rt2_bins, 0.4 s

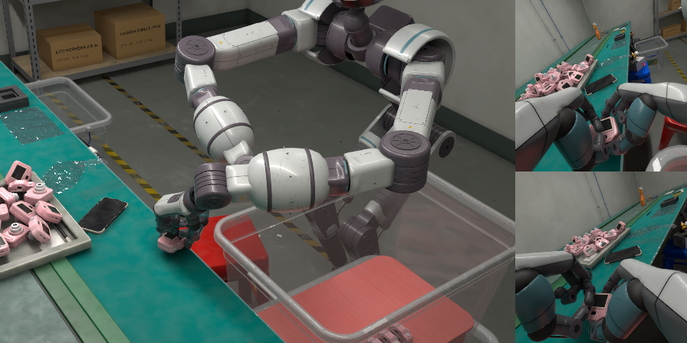R 879 159 35, 70 41 -58, 46 -88 -6, 34, tips 22 20 153, 22 94 155, 8 55 79. L 887 182 57, -13 -9 -99, -52 85 -1, 0, tips 24 -45 134, 27 -68 136, 9 -54 85. Camera 1595 1390 1114, -53 -67 -52, -80 59 5

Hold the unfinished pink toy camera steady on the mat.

0 128 128 128 128 128 128 216 128 128 128 128 128 128 128 128 128 125 127 120 128 128 126 255 128 128 128 128 128 128 128 128 128
